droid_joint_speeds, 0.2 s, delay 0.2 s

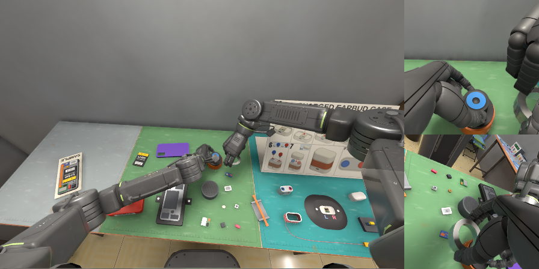R joints 81 35 -105 82 124 -72 -101, 456 -120 894, 0 0 -100, -73 68 0, 46, tips 12 8 105, 19 66 105, 6 67 105, -8 36 47, -18 35 43. L joints 33 23 -70 103 -2 -57 110, 493 -52 859, 18 -63 -76, -96 -27 0, 22, tips 12 -15 104, 12 -62 105, 5 -38 53, -9 -36 47, -18 -35 43. Torso joints 773. Base. Camera 131 -1 1438, 64 0 -77, 0 -100 0

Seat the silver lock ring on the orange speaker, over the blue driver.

[0.00, 0.00, 0.00, 0.00, 0.00, 0.00, 0.00, 0.61, 0.000, 0.000, 0.000, 0.000, 0.000, 0.000, 0.000, 0.000, 0.000, 0.000, 0.000, 0.000, 0.000, 0.000, 0.000, -0.01, 0.01, 0.00, -0.01, -0.01, 0.02, 0.00, 0.91, 0.000, 0.000, 0.000, 0.000, 0.000, 0.000, 0.000, 0.000, 0.000, 0.000, 0.000, 0.000, 0.000, 0.000, 0.000, 0.000, 0.000, 0.000, 0.00]
